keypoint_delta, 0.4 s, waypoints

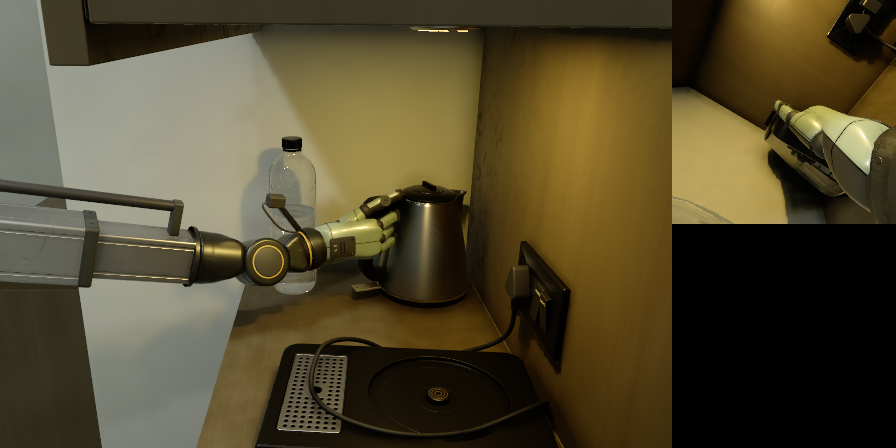R 69 304 942, 37 -8 93, 93 0 -37, 0, tips 65 96 79, 22 54 88, 5 41 82, -12 48 86. Camera 441, 0 33 94, 100 -1 0

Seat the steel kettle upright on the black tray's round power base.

R501495502499483499499480499t500499501i500497495m500498492r500497495
